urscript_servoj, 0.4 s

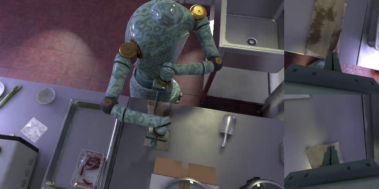R joints 95 56 -81 96 120 -131 127, 539 -382 75, -3 -29 -96, -66 -71 24, 2. L joints 86 -10 -86 107 84 -98 105, 341 -203 73, 19 -45 -87, -65 -72 23, 2. Torso joints 217. Camera 859 -616 1409, -40 24 -89, 56 83 -3
servoj([1.6560, 0.9688, -1.4200, 1.6697, 2.0999, -2.2822, 2.2217]) # right
rq_move(251) # right
servoj([1.4992, -0.1674, -1.4985, 1.8724, 1.4584, -1.7078, 1.8317]) # left
rq_move(251) # left
set_torso([0.217])

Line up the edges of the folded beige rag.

servoj([1.6248, 0.9917, -1.4122, 1.6856, 2.0648, -2.2519, 2.1980]) # right
rq_move(247) # right
servoj([1.4757, -0.1824, -1.5227, 1.8583, 1.4208, -1.6928, 1.8326]) # left
